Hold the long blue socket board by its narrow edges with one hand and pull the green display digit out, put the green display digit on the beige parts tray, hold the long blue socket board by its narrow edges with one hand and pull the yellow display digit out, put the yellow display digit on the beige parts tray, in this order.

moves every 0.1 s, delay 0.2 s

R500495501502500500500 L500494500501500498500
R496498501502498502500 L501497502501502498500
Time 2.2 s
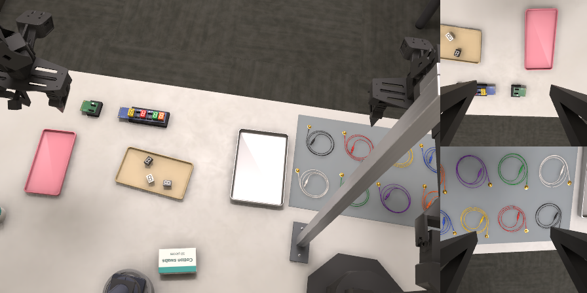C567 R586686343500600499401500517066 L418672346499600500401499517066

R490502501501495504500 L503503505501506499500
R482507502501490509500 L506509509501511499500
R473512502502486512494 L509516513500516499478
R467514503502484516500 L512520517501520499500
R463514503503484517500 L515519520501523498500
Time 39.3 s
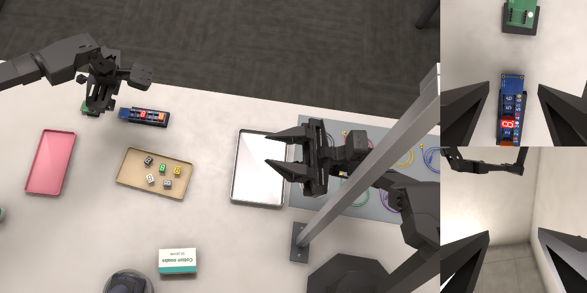C567 R520676322407463499502498400044 L434714375500600498511502599044

L477454501
L484463501
hold
hold
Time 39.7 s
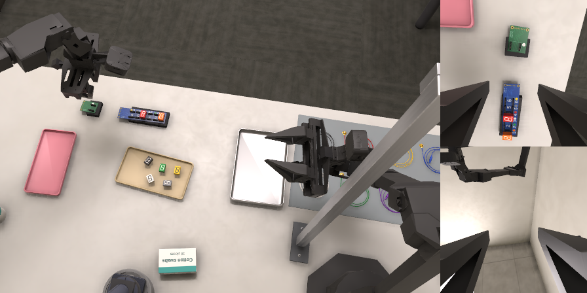C567 R520676322407463499502498400044 L427704375500600498510502599044

hold
hold
hold
hold
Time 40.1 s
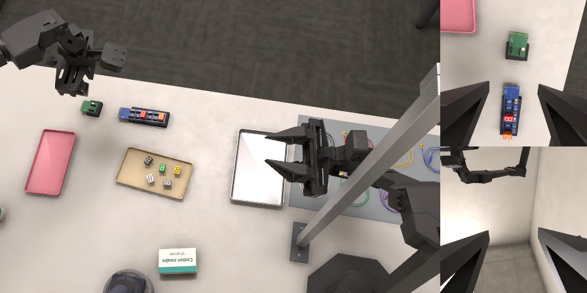C567 R520676322407463499502498400044 L426703375500600498510502599044

hold
hold
hold
hold
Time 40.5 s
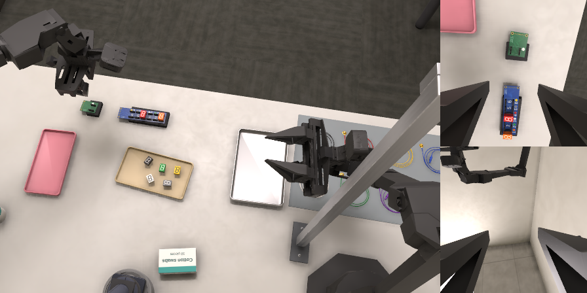C567 R520676322407463499502498400044 L426703375500600498510502599044

hold
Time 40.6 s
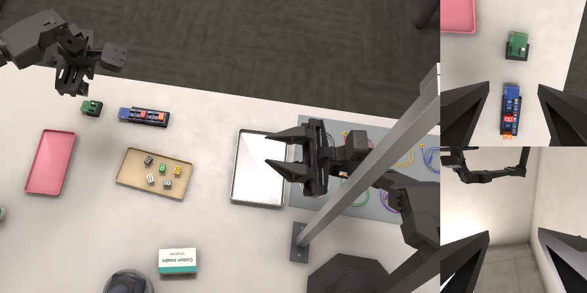C567 R520676322407463499502498400044 L426703375500600498510502599044

hold
hold
hold
hold
hold
hold
hold
hold
hold
hold
hold
hold
hold
hold
hold
hold
hold
hold
hold
hold
hold
L499481500
hold
hold
hold
hold
hold
hold
hold
hold
hold
hold
hold
hold
hold
hold
hold
hold
hold
hold
hold
hold
hold
L499481500503500497500
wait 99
done
